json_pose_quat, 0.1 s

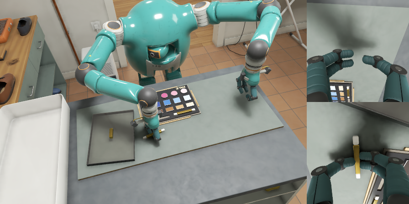R 584 -162 11, 0 0 -100, -98 -17 0, 7, tips 0 -14 129, 12 10 130, -12 10 130. L 552 257 87, -1 0 -100, 100 -1 -1, 17, tips 0 18 129, 12 -17 130, -12 -16 130. Base. Camera 1187 -213 877, -67 8 -74, 22 97 -10
{"right": {"position": [0.584, -0.162, 0.011], "rotation": [0.000, 0.766, -0.643, 0.002], "gripper": 0.007, "thumb": [0.000, -0.014, 0.129], "index": [0.012, 0.010, 0.130], "middle": [-0.012, 0.010, 0.130]}, "left": {"position": [0.552, 0.257, 0.087], "rotation": [0.001, -0.709, -0.705, 0.003], "gripper": 0.017, "thumb": [0.000, 0.018, 0.129], "index": [0.012, -0.017, 0.130], "middle": [-0.012, -0.016, 0.130]}, "base": [0.000, 0.000, 0.000]}

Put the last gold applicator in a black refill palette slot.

{"right": {"position": [0.584, -0.162, 0.021], "gripper": 0.000, "thumb": [0.000, -0.010, 0.126], "index": [0.012, 0.006, 0.129], "middle": [-0.012, 0.006, 0.128]}, "left": {"thumb": [0.000, 0.017, 0.129]}}
